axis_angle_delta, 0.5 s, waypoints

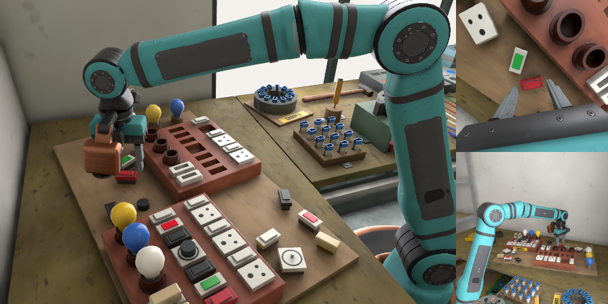R 789 -241 63, 0 0 -100, -97 25 0, 58. Base. Camera 747 477 568, -23 -80 -56, -97 26 3

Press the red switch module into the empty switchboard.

position: 0.0 0.0 -2.2
base: 0.0 0.0 0.0
